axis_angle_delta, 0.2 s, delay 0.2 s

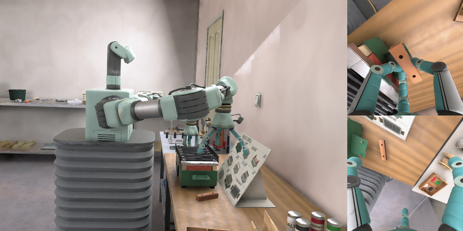R 467 -218 250, 0 1 -100, -5 -100 -1, 142, tips 0 -97 137, 84 49 137, -84 48 137. L 430 411 101, 1 3 -100, -1 100 3, 16, tips 0 24 147, 6 -11 141, -5 -11 141. Base. Camera 205 -1334 517, 7 99 -12, 100 -6 4

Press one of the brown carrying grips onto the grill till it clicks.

right position: 0.0 0.0 0.0; rotation: 0.93 -0.36 0.07 0.1; thumb: 0.0 0.0 0.0; index: 0.0 0.0 0.0; middle: 0.0 0.0 0.0
left position: 0.0 0.0 -0.4; gripper: 0.1; thumb: 0.0 -2.7 -1.5; index: -1.5 1.6 -1.3; middle: 1.4 1.6 -1.2
base: 0.0 0.0 0.0
